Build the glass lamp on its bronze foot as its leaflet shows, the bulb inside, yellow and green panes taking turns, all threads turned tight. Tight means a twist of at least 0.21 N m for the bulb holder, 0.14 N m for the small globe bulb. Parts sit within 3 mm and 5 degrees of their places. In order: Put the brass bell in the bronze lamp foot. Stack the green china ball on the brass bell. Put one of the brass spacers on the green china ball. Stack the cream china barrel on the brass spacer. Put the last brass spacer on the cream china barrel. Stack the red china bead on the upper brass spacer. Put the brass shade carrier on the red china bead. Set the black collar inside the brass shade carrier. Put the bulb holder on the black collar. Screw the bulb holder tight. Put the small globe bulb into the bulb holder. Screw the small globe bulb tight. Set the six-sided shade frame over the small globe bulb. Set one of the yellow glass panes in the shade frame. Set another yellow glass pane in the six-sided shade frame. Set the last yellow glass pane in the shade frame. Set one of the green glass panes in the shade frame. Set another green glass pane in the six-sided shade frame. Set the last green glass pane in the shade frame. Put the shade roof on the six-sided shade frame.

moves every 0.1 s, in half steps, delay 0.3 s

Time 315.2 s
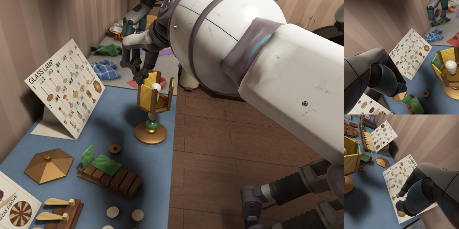C537 R466606512494600494431491429003t521541653i524575655m509554593e593578554 L485587401493600504581508442000t521451654i525435655m509446588e548526274

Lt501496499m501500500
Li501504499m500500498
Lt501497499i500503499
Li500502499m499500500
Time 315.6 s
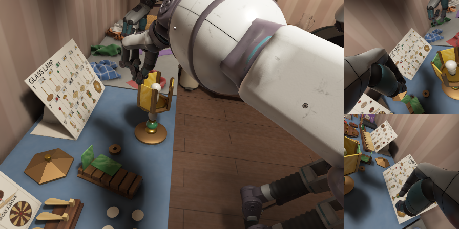C537 R466606511493600494431491429003t521541653i524575655m509554593e593578554 L485587401493600505581508442000t521450653i525434656m509446590e548526274

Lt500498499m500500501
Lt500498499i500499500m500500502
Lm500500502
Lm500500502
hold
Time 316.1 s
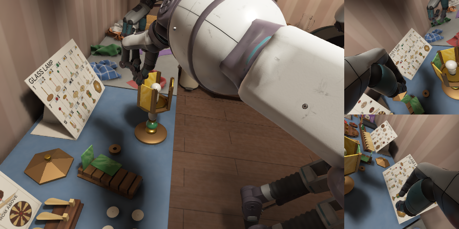C537 R466606511494600494431491429003t521541653i524575655m509554593e593578554 L485587401493600505581508442000t520452654i526436655m508446589e548526274

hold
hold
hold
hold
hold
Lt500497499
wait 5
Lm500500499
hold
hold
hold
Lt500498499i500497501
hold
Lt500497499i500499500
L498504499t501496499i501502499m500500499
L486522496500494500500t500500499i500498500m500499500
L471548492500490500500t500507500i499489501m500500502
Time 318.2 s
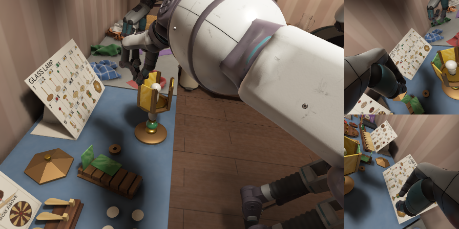C537 R466606511494600494431491429003t521541653i524575655m509554593e593578554 L485587401493600505581508442000t520452653i526434656m509446591e548526274

L454576486500484500500t500510500i499485501e478530511
L440594482500480500500i498485501m500500502e474536516
L436600481500478500500t501504500i499494499e470542519
L436602481501476502500t501500500i499500499e468550520
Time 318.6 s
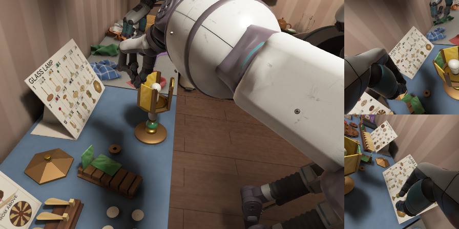C537 R466606511493600494431491429003t521541653i524575655m509554593e593578554 L482591400493600504583508445000t520454652i526433656m509445591e547528274

L438602481501476502500e468550524
L438602481501478502500i499501500e469550524
L435602480499478502500t500499500i500501500e468558526
L436602481499476502500i500501500e467560531
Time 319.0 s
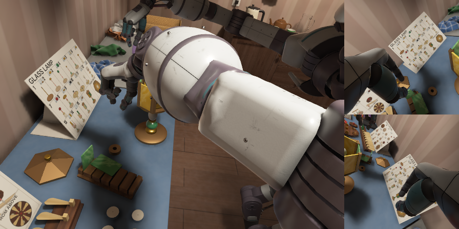C537 R466606511494600494431491429003t521541653i524575655m509554593e593578554 L470610396493600503590508458007t521461653i524422655m509445593e541536278

Re500500500 L438602481501476502500i500501500e469560530
L440596482501478502500e473556529
L452578485499484502500t500499501i500501500e480546525
L466554489499488504500e486536517
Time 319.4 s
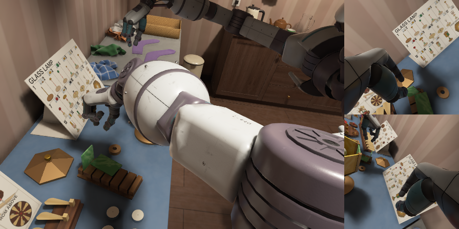C537 R466606511493600494431491429003t521541653i524575655m509554593e593578554 L457631393493600502596507473006t521460653i524423655m509445593e535547283

L482522495t500499500e495516506
hold
hold
hold
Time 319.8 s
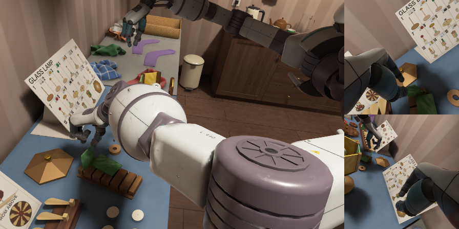C537 R466606511493600494431491429003t521541653i524575655m509554593e593579554 L447646390492600501598508485005t521460654i524424655m509445593e530556289

L500504500
L498514501499500498500
L500526500
L500532500
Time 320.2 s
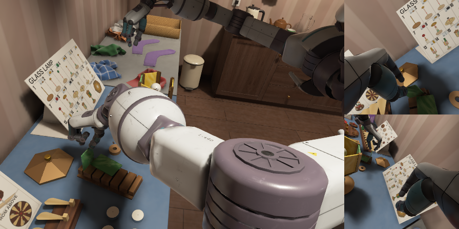C537 R466606511494600494431491429003t521541653i524575655m509554593e593578554 L446648389491600501599509485004t521459653i524424655m509445593e530557289

L502532499
L502528499e497514503
L501524502e497506505
L501516502
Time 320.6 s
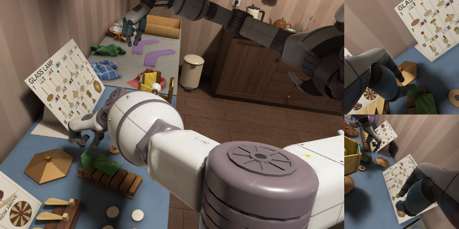C537 R466606511494600494431491429003t521541653i524575655m509554593e593578554 L446652389492600501599508485004t521459653i524424655m509445593e529560289

hold
hold
hold
hold
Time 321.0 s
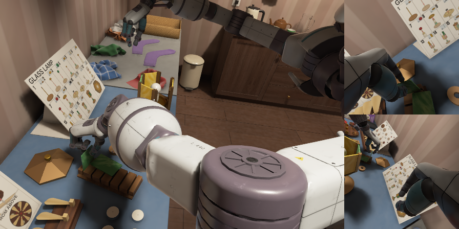C537 R466606511493600494431491429003t521541653i524575655m509554593e593578554 L446657390492600501599508485004t521459653i524424655m509445593e529562290

Lt500497500i500504500
Lt500496500i500506500
Lt500496500i501506500
Lt500496500i501506500
Lt500496500i501506500
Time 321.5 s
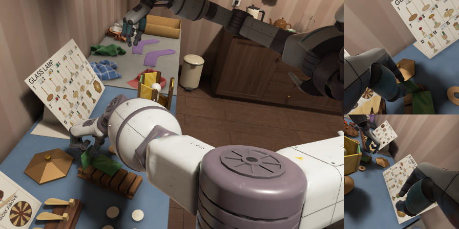C537 R466606511494600494431491429003t521541653i524575655m509554593e593578554 L446657390492600501599508485003t521458653i524425655m509445593e529562290

Lt500496500
Lt500498499i500505498
Lt501492497i502510496m500500497
Lt502485495i503515494m500501496
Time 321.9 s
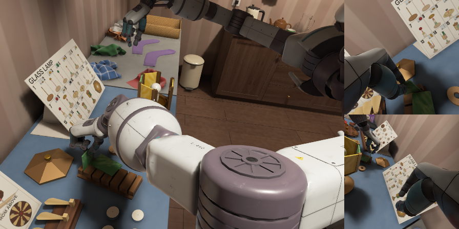C537 R466606511494600494431491429003t521541653i524575655m509554593e593578554 L446657390492600501599508485000t522454653i525432656m509445593e529562290

Lt502484494i503516494m500500496
Lm500500496
L500496500m500500496
L500480500i502516494m500500496
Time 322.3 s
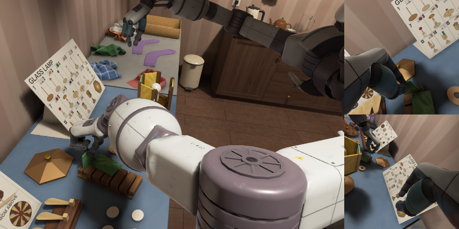C537 R466606511494600494431491429003t521541653i524575655m509554593e593578554 L446657390492600501599508485000t522453653i526434655m509446590e529562290

L500462500500502500500m500500496
L503446503500504500500
L508436506500506500500m500500496e509462489
Re500500500 L516418512500510500500e513448488
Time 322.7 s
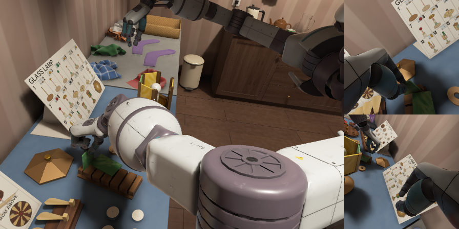C537 R466606511494600494431491429003t521541653i524575655m509554593e593578554 L446656390492600501599508485000t522453653i526434655m509446585e529562290

L524404516499514498500e518440484
L525388520500518500500m500499498e519438486
L528396519499518498500e519442488
L525392522502518499500e521442487
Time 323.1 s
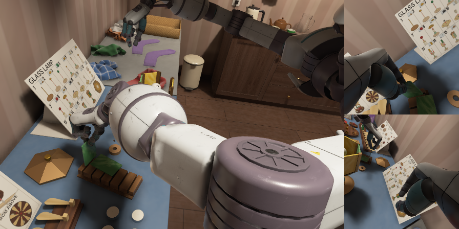C537 R466607511494600494431492429003t521541653i524575655m509554593e592579554 L448644391492600501598508481000t521453652i525434655m509445581e531555288

L525390520502518499500e523442487
L527390519500520500500
L527390521499520498500
L530394524499518498500e519456494
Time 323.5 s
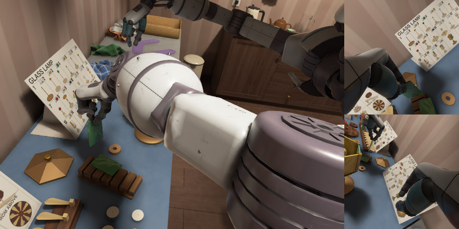C537 R466606511494600494431491429003t521541653i524575655m509554593e593578554 L453622395492600502595509469000t521453652i525434655m509444579e535542285

L535398527501518498500e518456499
L546404534502520499500e517458501
L556412542500522500500e514464504
L567428551500522500500e509468510
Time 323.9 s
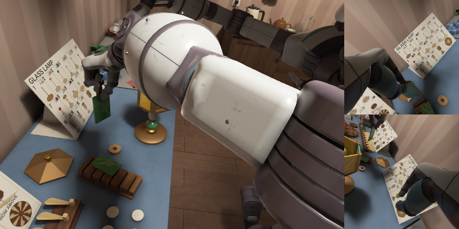C537 R466606511494600494431491429003t521541653i524575655m509554593e593578554 L459600399492600503590509457000t521453652i525434655m509444579e539533283

L576446559499522498500e505474511
L581468563501522498500e501478516
L586486566499520498500e497482520
L588500566499520498500e494486523
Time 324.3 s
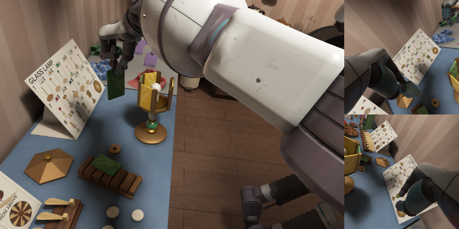C537 R466606511494600494431491429003t521541653i524575655m509554593e593578554 L470583407492600505583509444000t521453652i525434655m509444579e542525284

L589504567502520499500e491488528
L588514566502518499500e490492528
L582522559502518499500e486498531
L564528546499514498500
